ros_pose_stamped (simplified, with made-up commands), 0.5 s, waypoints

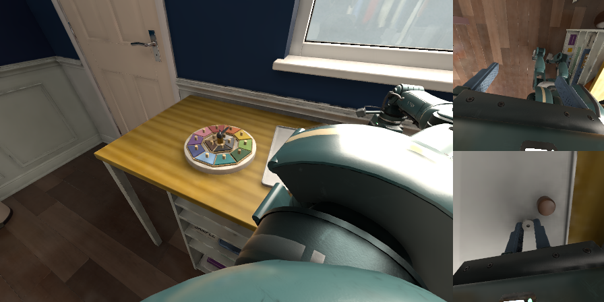R -32 -804 26, 0 0 -100, 38 -93 0, 21. L 276 311 424, 0 0 -100, 0 -100 0, 110. Base. Head -52 40. Camera 82 -68 445, 47 -60 -64, -79 -61 0
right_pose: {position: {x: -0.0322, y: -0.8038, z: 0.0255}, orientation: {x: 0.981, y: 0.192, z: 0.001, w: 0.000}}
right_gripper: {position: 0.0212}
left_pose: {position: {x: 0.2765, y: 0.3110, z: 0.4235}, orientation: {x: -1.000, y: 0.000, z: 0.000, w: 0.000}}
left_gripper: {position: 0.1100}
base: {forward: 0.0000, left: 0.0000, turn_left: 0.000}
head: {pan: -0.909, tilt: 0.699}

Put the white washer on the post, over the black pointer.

right_pose: {position: {x: 0.0088, y: -0.7751, z: 0.1217}, orientation: {x: 0.982, y: 0.191, z: 0.005, w: -0.001}}
right_gripper: {position: 0.0000}
left_pose: {position: {x: 0.2765, y: 0.3115, z: 0.4234}, orientation: {x: -1.000, y: 0.000, z: 0.000, w: 0.000}}
